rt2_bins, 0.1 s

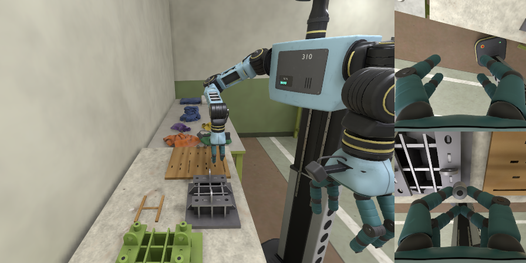R 346 -172 157, 0 0 -100, -44 -90 0, 18, tips 18 -17 130, 19 16 131, -19 6 127, -19 -6 127. L 422 378 312, 0 0 -100, -24 -97 0, 63, tips 19 39 131, 19 -40 131, -19 -40 131, -19 40 131. Base. Camera 757 512 583, -39 -85 -35, -90 43 -3

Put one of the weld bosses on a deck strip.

0 133 145 130 128 128 128 250 128 128 128 128 128 128 128 128 128 128 128 128 128 128 128 128 128 128 112 128 128 128 128 128 128 128 128 128 128 128 128 128 128 128
